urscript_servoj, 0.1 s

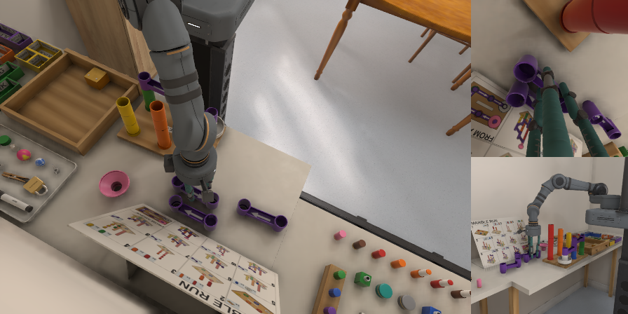R joints 34 -85 73 75 -10 38 135, 470 253 38, 0 0 -100, -100 8 0, 39. Torso joints 860. Base. Camera 747 394 791, -49 -9 -87, -36 93 11
servoj([0.5922, -1.4752, 1.2662, 1.3065, -0.1707, 0.6561, 2.3640])
rq_move(178)
set_torso([0.860])
set_base([0.000, 0.000, 0.0000])

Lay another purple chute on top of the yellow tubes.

rq_move(192)
set_base([0.000, 0.000, 0.0002])
